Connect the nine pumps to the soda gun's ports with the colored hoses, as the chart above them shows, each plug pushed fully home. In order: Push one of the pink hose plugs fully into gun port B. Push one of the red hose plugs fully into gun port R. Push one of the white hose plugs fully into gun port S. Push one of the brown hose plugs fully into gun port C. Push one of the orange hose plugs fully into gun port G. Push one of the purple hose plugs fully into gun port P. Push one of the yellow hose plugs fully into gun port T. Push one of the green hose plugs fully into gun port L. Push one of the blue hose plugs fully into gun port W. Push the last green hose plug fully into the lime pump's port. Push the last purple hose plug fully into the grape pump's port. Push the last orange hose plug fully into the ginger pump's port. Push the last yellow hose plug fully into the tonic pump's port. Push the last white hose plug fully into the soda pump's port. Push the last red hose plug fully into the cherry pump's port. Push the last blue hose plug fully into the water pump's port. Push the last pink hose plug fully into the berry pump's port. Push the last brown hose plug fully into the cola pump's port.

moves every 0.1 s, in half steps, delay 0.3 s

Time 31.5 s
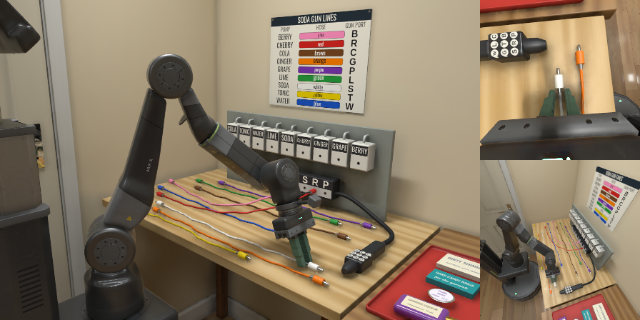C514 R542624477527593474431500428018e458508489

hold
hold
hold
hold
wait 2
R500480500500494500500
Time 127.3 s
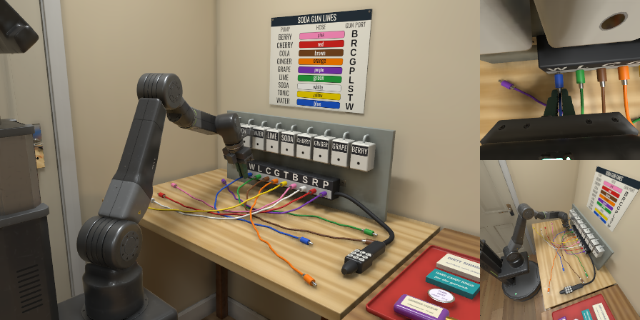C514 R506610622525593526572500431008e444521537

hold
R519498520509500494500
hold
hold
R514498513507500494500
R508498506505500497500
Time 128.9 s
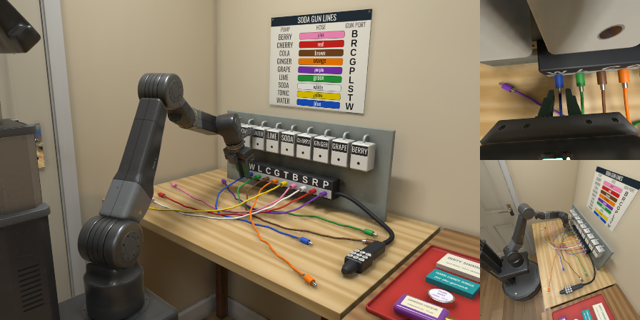C514 R507609623526593527572500430022e444520536

R486468475500510500503
R493454456500518500500
R511450442500526500505
R539458431500532500500
R563470427500536502503
R572478425500538500500
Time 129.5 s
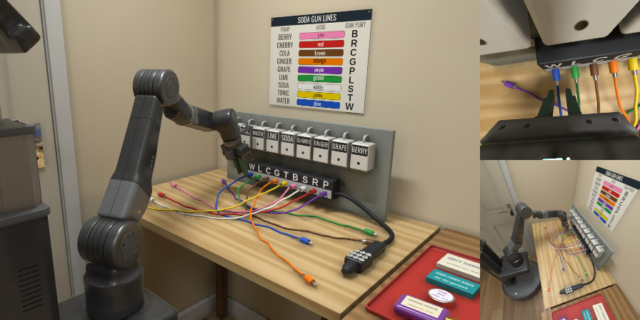C514 R505602617529592524565500424025e441515528

R574478424500538500504
R572478425500538500500
R575478426500536500500
R573480427500536500500
R572484425500538498504
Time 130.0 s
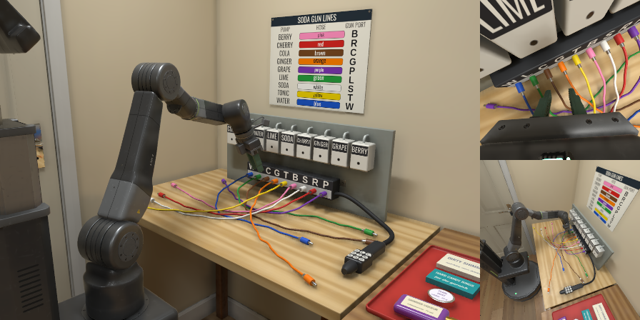C514 R522595597535593514535501406034e445513521

R570494423500538498500
R568504424500536500500
R564514425500536500500
R562522423498536500500
R561530421498536500500
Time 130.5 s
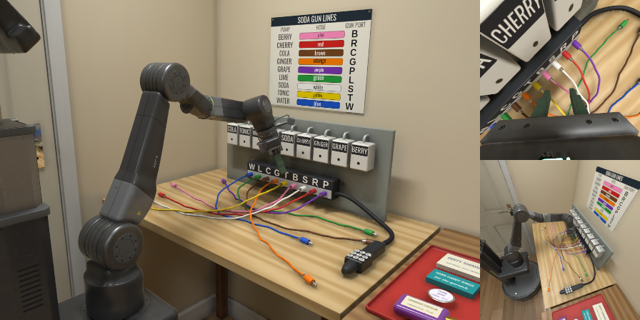C514 R541592577538593501501501400038e453514518

R561532419500538498500
R559534422500538498500
R561534421500536500500
R566534424500536500500
R568534426500534498500
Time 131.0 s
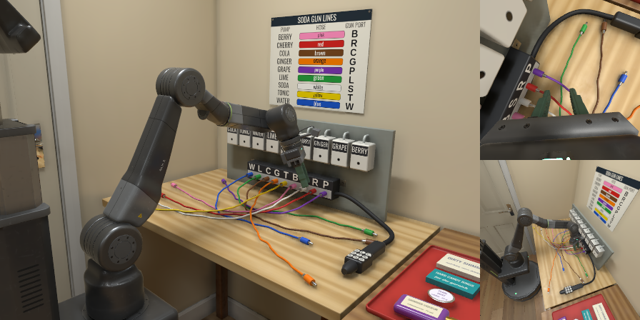C514 R558599555535593488467500406038e464518516

R572534431500532498500
R575534436500532500500
R574532447500528500500
R566528457500522500500
R548518470500514498500
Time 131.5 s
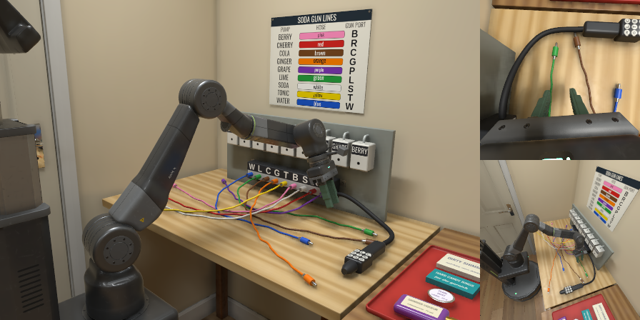C514 R577609535530593477439500421038e481528516

R532510480500510498500
R514502490
hold
hold
hold
